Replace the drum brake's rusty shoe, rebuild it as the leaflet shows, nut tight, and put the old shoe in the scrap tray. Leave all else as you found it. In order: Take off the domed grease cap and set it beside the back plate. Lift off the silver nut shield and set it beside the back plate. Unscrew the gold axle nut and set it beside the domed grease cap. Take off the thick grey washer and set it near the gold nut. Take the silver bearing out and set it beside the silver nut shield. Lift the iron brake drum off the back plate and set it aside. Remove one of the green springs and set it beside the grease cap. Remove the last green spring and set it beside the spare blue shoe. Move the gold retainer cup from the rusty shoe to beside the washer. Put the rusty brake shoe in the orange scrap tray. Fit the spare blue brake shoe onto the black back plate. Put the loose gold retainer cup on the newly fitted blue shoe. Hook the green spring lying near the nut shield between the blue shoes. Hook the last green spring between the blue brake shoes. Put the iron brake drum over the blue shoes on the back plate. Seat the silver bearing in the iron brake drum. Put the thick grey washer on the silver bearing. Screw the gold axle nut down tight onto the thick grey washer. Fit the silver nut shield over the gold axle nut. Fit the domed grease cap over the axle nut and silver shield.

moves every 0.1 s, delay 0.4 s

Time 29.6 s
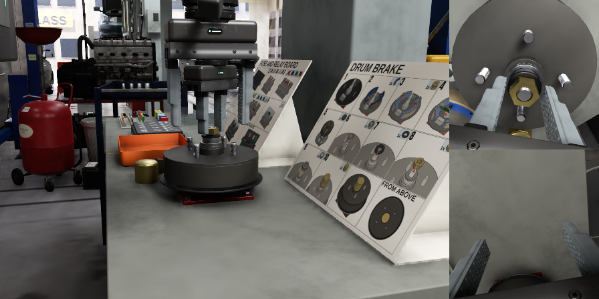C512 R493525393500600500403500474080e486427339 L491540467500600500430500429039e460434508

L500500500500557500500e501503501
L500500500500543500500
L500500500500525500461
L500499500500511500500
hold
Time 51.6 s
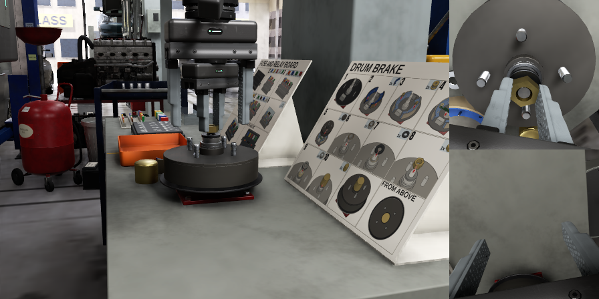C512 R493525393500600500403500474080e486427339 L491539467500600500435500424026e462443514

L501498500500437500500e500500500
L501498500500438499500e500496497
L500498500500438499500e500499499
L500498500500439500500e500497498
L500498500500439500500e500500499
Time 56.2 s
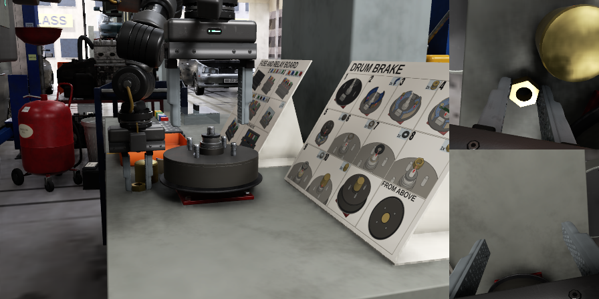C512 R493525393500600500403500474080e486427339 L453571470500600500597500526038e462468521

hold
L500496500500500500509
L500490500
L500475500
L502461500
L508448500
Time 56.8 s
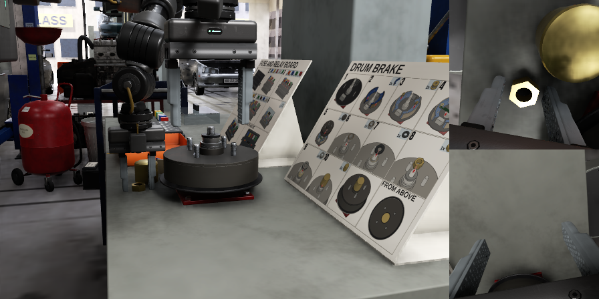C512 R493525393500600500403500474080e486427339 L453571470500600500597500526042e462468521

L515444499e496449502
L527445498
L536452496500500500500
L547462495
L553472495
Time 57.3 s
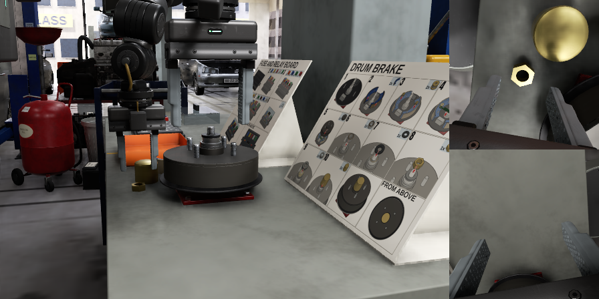C512 R493525393500600500403500474080e486427339 L454558470500600500597500526051e462457522

L558484495
L557494495e504496479
L543506496
L528514498
L512520499
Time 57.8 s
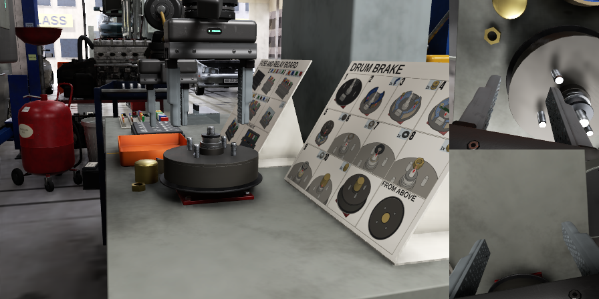C512 R493525393500600500403500474080e486427339 L472536469500600500597500526051e459439522

L504519500
L500514500
L499507500
L500502500
hold
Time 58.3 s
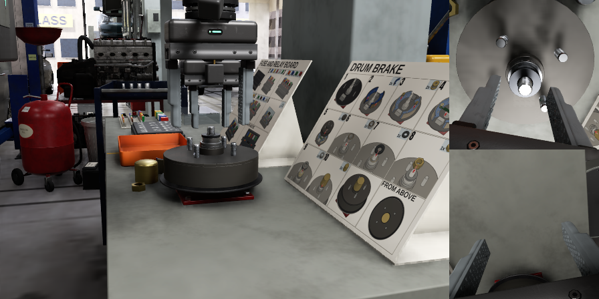C512 R493525393500600500403500474080e486427339 L491539467500600500597500526051e462441514

hold
L499500500500500500460
L499500500500500500460
L500500500500500500460
L500500500500500500460
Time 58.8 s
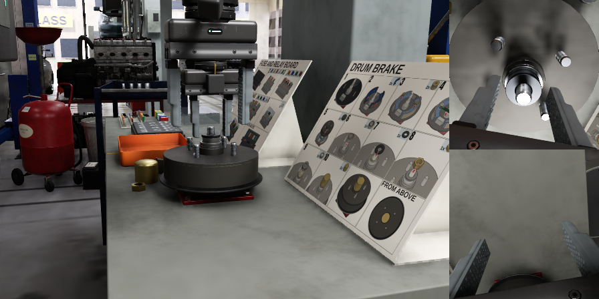C512 R493525393500600500403500474080e486427339 L491542467500600500597500526051e462444513

L500500500500500500490
L500500500500500500490
L500500500500500500490
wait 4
L500497500
L499492500
L499482500
L498475500
L491478497
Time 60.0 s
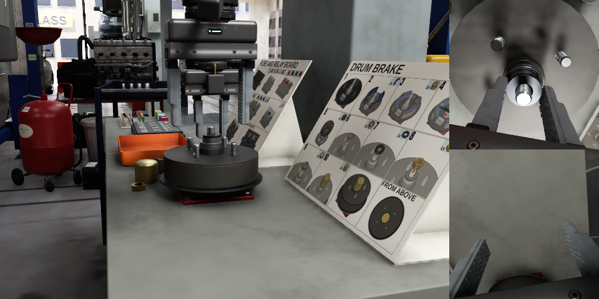C512 R493525393500600500403500474080e486427339 L491542467500600500597500526037e462444513

L481489493
L466501487
L456509482e501502496
L449518480
L450524480
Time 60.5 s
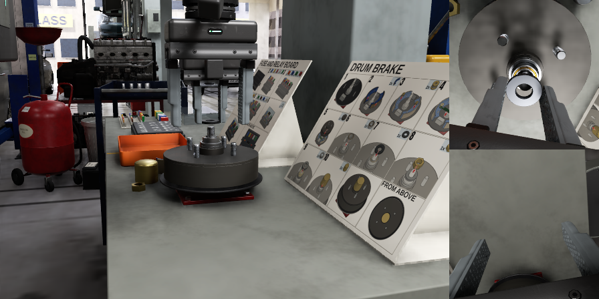C512 R493525393500600500403500474080e486427339 L490534466500600500597500526037e461439514

L454532482
L459538484
L467545487
L474549490
Re500499500 L482549493e502540484
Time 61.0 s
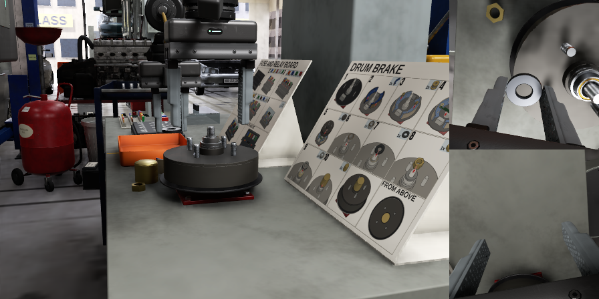C512 R493525393500600500403500474080e486427339 L470540458501600500597499526037e462442512

L489543496
L495531498
L498522499
L500512500
hold
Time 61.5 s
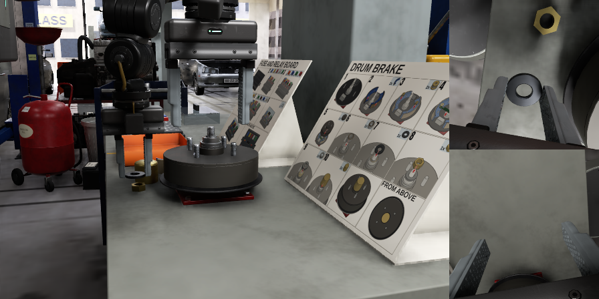C512 R493525393500600500403500474080e486427339 L454561452500600500597500526037e464461504

L500501501
L500501501500500500514
hold
L499501500
hold
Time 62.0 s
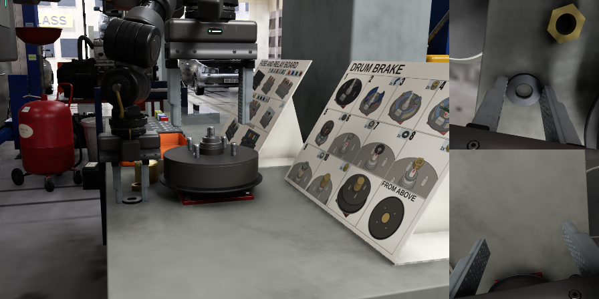C512 R493525393500600500403500474080e486426340 L453571452500600500597500526037e464469502

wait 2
L499498500
L499493500
L501478500
L503463501
L509450503e500455506
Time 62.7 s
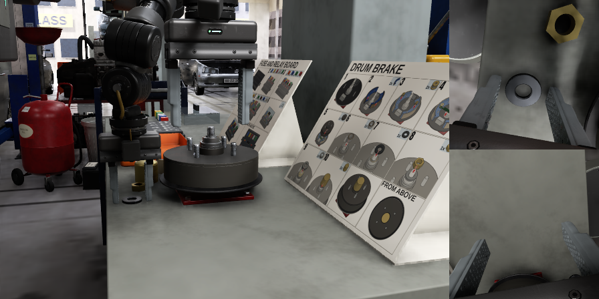C512 R493525393500600500403500474080e486426340 L453571452500600500597500526051e464469502

L516447507500500500496e498452512
L526448510
L533454514
L542461517
L547469519
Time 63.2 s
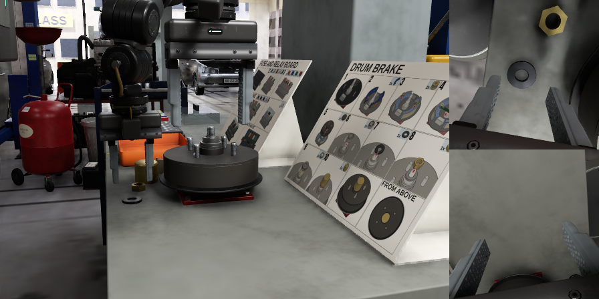C512 R493525393500600500403500474080e486426340 L454559452500600500597500526051e464459504

L551477520
L551484521
L545492519e498493501
L535501514
L519514507
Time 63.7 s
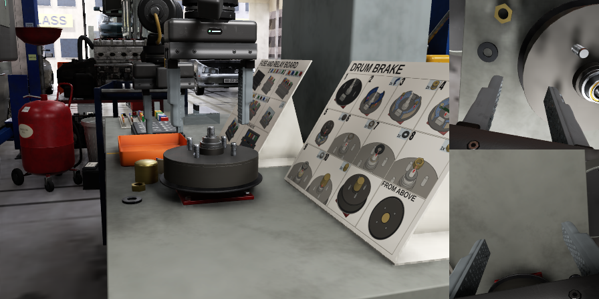C512 R493525393500600500403500474080e486426340 L471538459500600500597500526047e461441513

L507524503
L500525500
L500520500
L500512500
L500507500
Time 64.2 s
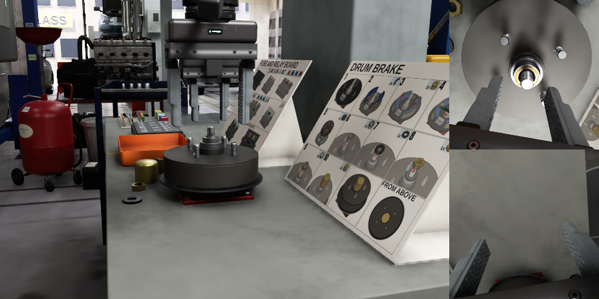C512 R493525393500600500403500474080e486426340 L491535467500600500597500526047e461439514

hold
hold
hold
L499499500500500500460
L499499500500500500460
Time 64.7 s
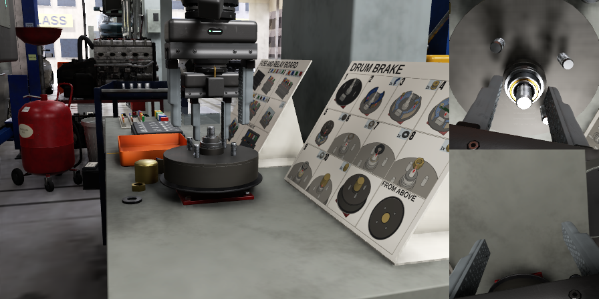C512 R493525393500600500403500474080e486426340 L491544467500600500597500526047e462446513

L500500500500500500460
L500500500500500500465
hold
hold
hold
hold
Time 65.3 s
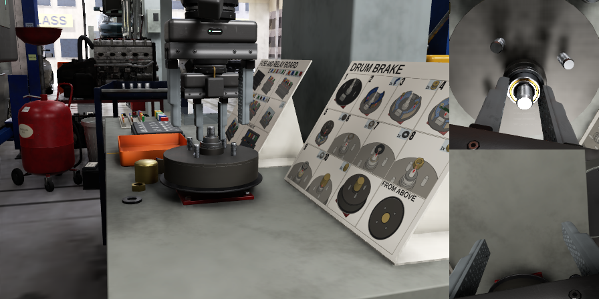C512 R493525393500600500403500474080e486427340 L491544467500600500597500526033e462446513

L500497500
L500491500
L500478500
L500467501
L503468504
L508477510
L519490522e497491507
L530500534e498498509
